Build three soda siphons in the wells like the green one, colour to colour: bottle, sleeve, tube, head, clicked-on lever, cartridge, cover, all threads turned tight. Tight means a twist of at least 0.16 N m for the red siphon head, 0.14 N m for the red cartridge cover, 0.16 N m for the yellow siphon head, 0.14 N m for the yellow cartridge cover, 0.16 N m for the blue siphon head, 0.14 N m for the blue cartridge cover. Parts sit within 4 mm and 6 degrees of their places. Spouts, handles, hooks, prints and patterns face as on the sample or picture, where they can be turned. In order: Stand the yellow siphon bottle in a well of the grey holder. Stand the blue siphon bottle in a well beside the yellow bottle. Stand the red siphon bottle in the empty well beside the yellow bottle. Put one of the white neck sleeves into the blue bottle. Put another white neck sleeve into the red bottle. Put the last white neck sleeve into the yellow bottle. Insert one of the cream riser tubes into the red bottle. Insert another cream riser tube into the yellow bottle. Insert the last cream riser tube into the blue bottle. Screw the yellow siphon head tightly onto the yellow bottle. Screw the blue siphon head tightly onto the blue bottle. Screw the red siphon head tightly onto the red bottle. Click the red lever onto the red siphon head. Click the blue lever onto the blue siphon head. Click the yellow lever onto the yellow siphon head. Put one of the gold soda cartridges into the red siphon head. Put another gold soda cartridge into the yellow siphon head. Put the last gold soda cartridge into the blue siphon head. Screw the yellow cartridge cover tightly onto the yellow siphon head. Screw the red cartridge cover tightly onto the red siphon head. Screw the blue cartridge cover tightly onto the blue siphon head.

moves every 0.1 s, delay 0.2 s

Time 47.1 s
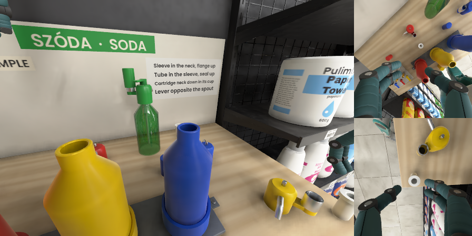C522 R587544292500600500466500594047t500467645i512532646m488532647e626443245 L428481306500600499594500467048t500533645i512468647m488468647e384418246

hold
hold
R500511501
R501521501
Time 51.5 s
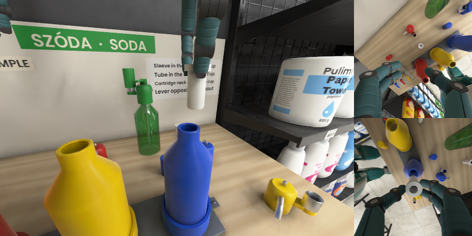C522 R505496294500600500500500600026t500478645i512522646m488522647e574417273 L428481306500600500594500467048t500533645i512468647m488468647e384418246

Rt500505498i500497499m500496498
R499501500t500503499i500498499m500497499
R497508500t500503499
R495516501t500505499i500497499m500496499
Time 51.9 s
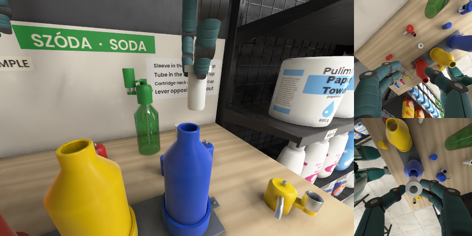C522 R505497294500600500500500600027t500478645i512522646m488522647e574417273 L428481306500600500594500467048t500533645i512468647m488468647e384418246

R495520501t500507498i500495499m500494498
R497519500t500508498i500494499
R499518500t500507498
R500518500i500495499
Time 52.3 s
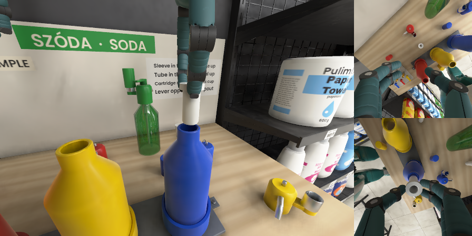C522 R503504294500600500500500600026t500478645i512522646m488521646e572421276 L428481306500600500594500467048t500533645i512468647m488468647e384418246

R500520500t500506498i500496499m500495499e496507505
R499521500t500505499i500497499m500496499e494506505
R499518500t500504499
R500513500
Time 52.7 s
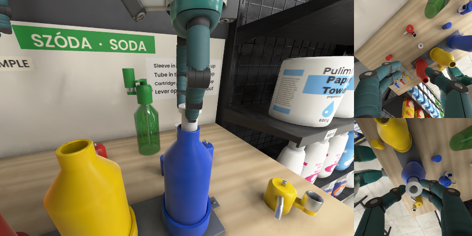C522 R503512294500600500500500600026t500478645i512522647m488522647e570424278 L428480306500600500594500467048t500533645i512468647m488468647e384418246

R500507500i500497499m500497499
R501504500t500504499
R500502500i500498500
hold
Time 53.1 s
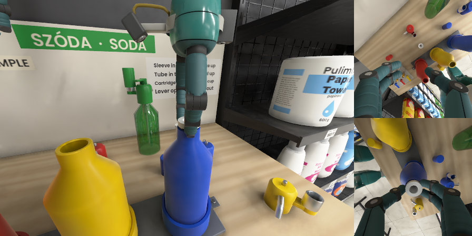C522 R503516294500600500500500600027t500478646i512522646m488522647e569425280 L428480306500600500594500467048t500533645i512468647m488468647e384418246

R500500500
hold
Rt500503499
Rt500501500i500499500m500499500
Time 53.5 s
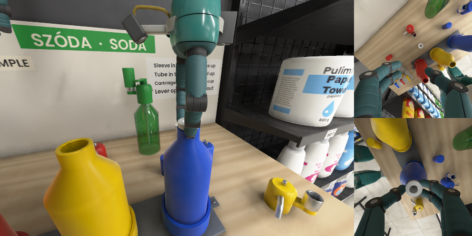C522 R503516294500600500500500600027t500478646i512522647m488522647e569425280 L428480306500600500594500467048t500533645i512468647m488468647e384418246

Rt500499500i500501500m500501500
Rt500498500i500502500m500502500
Rt500497500i500504500m500504500
Rt500496500i500505500m500505500
Rt500493500i500506500m500506500
hold
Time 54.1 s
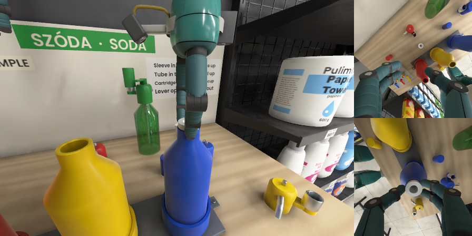C522 R503516294500600500500500600032t500475646i512525647m488525647e569425280 L428480306500600500594500467048t500533645i512468647m488468647e384418246

hold
hold
hold
hold
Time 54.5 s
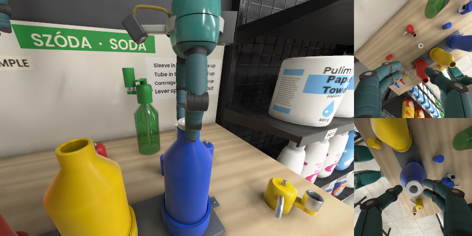C522 R503516294500600500500500600044t500469646i512530647m488530647e569425280 L428480306500600500594500467048t500533645i512468647m488468647e384418246

R500490500 L504502500
R500478500 L510506500
R500464500 L516516500
R500454499e506480486 L520528500e509500512
R500447500e505477484 L521542499e509503516
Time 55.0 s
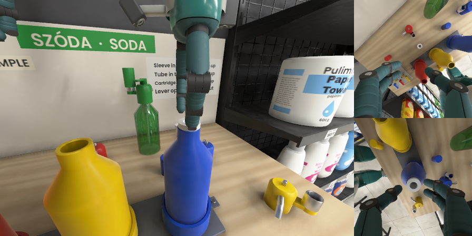C522 R503505294500600500500500600044t500469646i512530647m488530647e571422277 L433485306500600499594500467048t500533645i512468647m488468647e385418248

R500446500e504479484 L518550499e509508518
R500455500 L513557499e508514521
R500466500 L509557501e507515520
R501482500 L506558500e508519522
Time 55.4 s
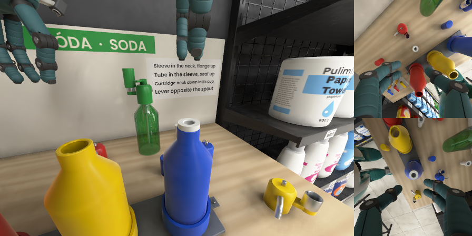C522 R503486294499600501500499600044t500469646i512530647m488530647e573413271 L439504306500600499594500467048t500533645i512468647m488468647e390421256

R500491500 L504557500e508520521
L503556499e508522521
L501551500e508522519
L500542500
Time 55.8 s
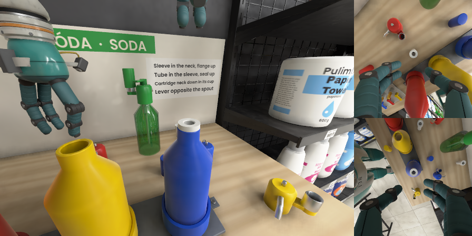C522 R503480294500600500500500600044t500469646i512530647m488530647e573412269 L441529306500600499594500467048t500533645i512468647m488468647e394430266

L500529500
L500517500
L500507500501500500500
R500500500
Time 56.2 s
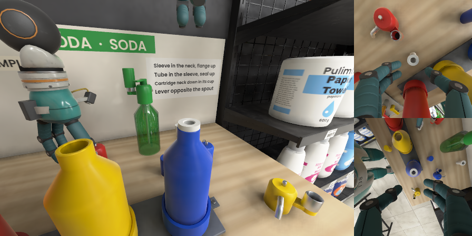C522 R503481294500600500500500600044t500469646i512530647m488530647e573412269 L441543306500600499594500467048t500533645i512468647m488468647e396437271

hold
L500500500
hold
L500502500
L500510501
L501520501
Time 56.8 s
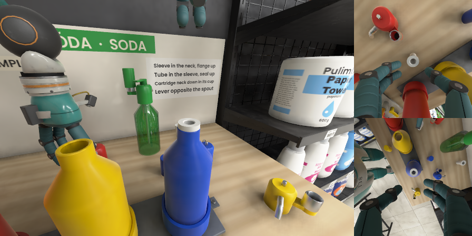C522 R503481294500600500500500600044t500469646i512530647m488530647e573412269 L442543306500600500594500467048t500533645i512468647m488468647e396437271

L501527501e502521509
L501527501t500496500i500504500m500504500e500523508
L500518500t500489500i500511500m500511500
L500508500t500497500i500503500m500503500
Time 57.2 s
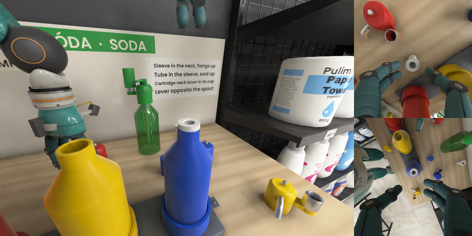C522 R503481294500600500500500600044t500469646i512530647m488530647e573412269 L442554307500600500594500467047t500533645i512468647m488469647e397445275

Lt500499500i500502500m500502500
Lt500500501i500501500m500501500
Lt500495499i500505499m500505499
Lt500497500i500503500m500504500
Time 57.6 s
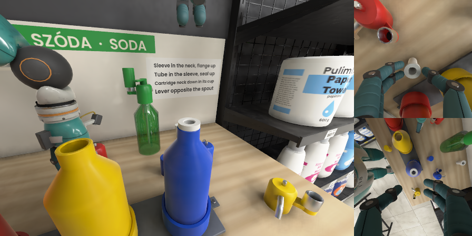C522 R503480294500600500500500600044t500469646i512530647m488530647e573412269 L442556307500600500594500467037t500528645i512473647m488474647e397446275

Li500501500m500501500
Lt500496499i500503499m500503499
Lt500499500i500501500m500501500
Lt500496499i500503499m500504499
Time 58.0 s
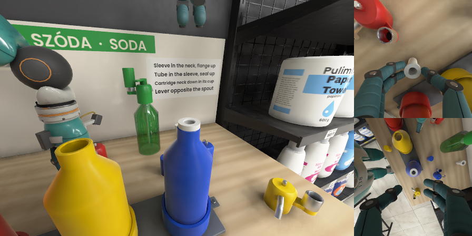C522 R503480294500600500500500600044t500469646i512530647m488530647e573412269 L442556307500600500594500467031t500525645i512477646m488477647e397446275

L500498500t500493498i500505499m500506499
L500490500t500491497i500507498m500507498
L500479500m500507498
L500466500t500492498m500508498
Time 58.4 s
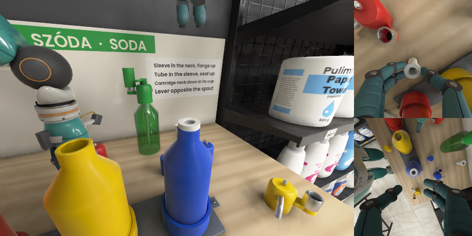C522 R503480294500600500500500600044t500469646i512530647m488530647e573412269 L442555306500600500594500467027t500523645i512478646m488479646e397445275

L501456500
L501450500500501500500
L501449500i500506499m500507498e494474483
L501449500499501500500e495475483
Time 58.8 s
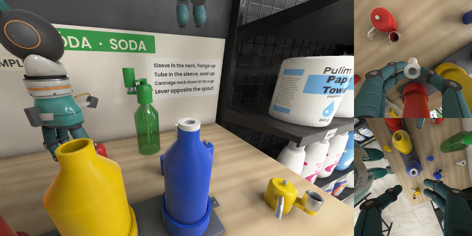C522 R503480294500600500500500600044t500469646i512530647m488530647e573412269 L442539307500600500594500467026t500522645i512479646m488479646e393436268

L501448499499502500500e494478482
L501449499e494482483
L502448499500503500500e497483485
L503450499499504500500e498483486
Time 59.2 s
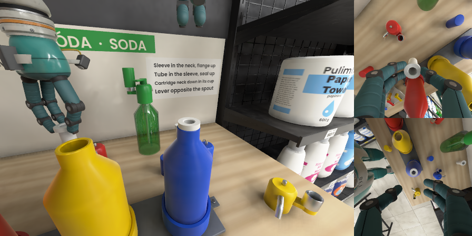C522 R503480294500600500500500600044t500469646i512530647m488530647e573412269 L442517306500600500593500464026t500522645i512479646m488479646e390426261

L504450498499505500500e501484489
L506454497500509500500e502486490
L508462495500513500500e503489493
L510478493500517500500e503493497
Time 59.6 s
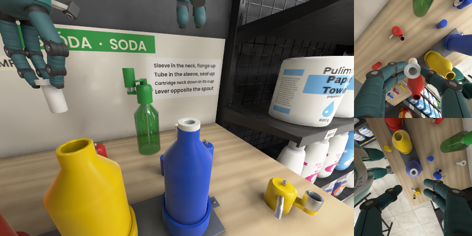C522 R503481294500600500500500600044t500469646i512530647m488530647e573412269 L444495305500600500591500458026t500522645i512479646m488479646e390420255

L511493492500518501500
L508499495500512500500
L503503498499505500500
hold
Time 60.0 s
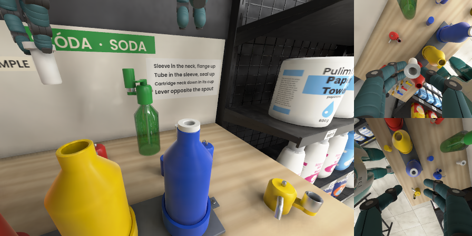C522 R503481294500600500500500600044t500469646i512530647m488530647e573412269 L448487302500600500578500437026t500522645i512479646m488479646e391418255

hold
B500500501
B500497506
L500501500 B501492517
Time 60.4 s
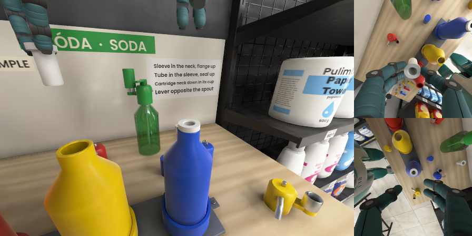C522 R503481294500600500500500600044t500469646i512530647m488530647e573412269 L448488302500600500577500436026t500522645i512479646m488479646e391419255

B502487530
B503482542
B504477553
B505473562
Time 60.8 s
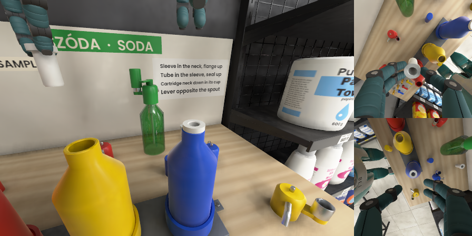C522 R503481294500600500500500600044t500469646i512530647m488530647e573412269 L448488302500600500577500436026t500522645i512479646m488479646e391419255

B505471568
B505469573
B506467577
B507467578
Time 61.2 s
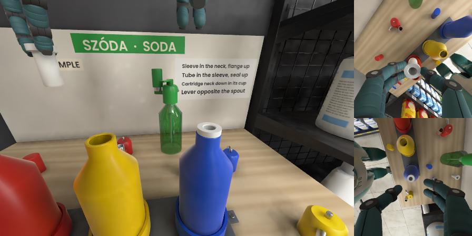C522 R503481294500600500500500600044t500469646i512530647m488530647e573412269 L448488302500600500577500436026t500522645i512479646m488479646e391419255

B507467577
B506469573
B505471568
B504475560
